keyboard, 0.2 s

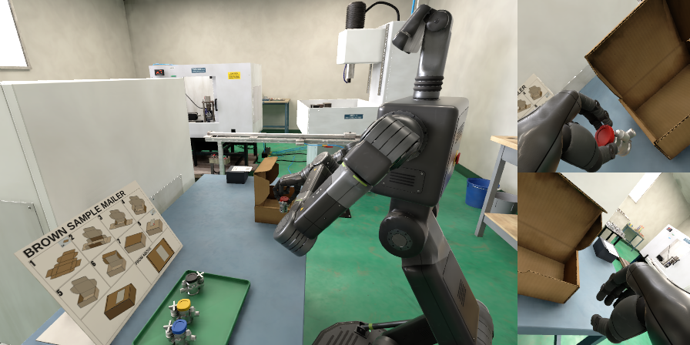R 263 466 1201, -29 94 20, -78 -35 53, 21, tips 15 29 124, 21 64 125, 4 65 126, -13 66 121, -28 67 109. L 93 461 953, -24 97 10, 89 26 -39, 23, tips 16 -27 124, 24 -63 125, 5 -67 125, -10 -43 56, -22 -41 51. Base. Camera 1409, -1 34 94, 100 2 0

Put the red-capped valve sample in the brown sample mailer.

L> d10 r1 w44 x15
